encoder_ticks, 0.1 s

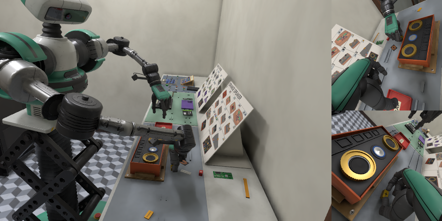R joints 79 23 -97 59 123 -62 -84, 521 -41 813, 0 0 -100, -28 96 0, 7, tips 17 31 106, 18 62 108, 6 44 71, -10 40 63, -21 39 57. L joints 107 84 -117 131 74 -41 11, 404 212 930, 0 0 -100, -77 64 0, 41, tips 15 -9 125, 15 -85 126, 6 -43 74, -10 -40 66, -21 -39 60. Torso joints 278. Base. Camera 598 -772 1347, -15 92 -37, 98 18 5
2949,2307,942,2725,3447,1347,1091,7,17,31,106,18,62,108,6,44,71,-10,40,63,-21,39,57,3269,2999,720,3535,2895,1578,2178,41,15,-9,125,15,-85,126,6,-43,74,-10,-40,66,-21,-39,60,278,0,0,2048

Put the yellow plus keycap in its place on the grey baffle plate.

2979,2320,926,2753,3463,1346,1108,0,18,34,105,19,57,106,6,44,69,-10,40,61,-20,39,55,3271,3000,721,3536,2897,1576,2177,40,15,-9,125,15,-86,126,6,-43,74,-10,-40,66,-21,-39,59,277,0,0,2048
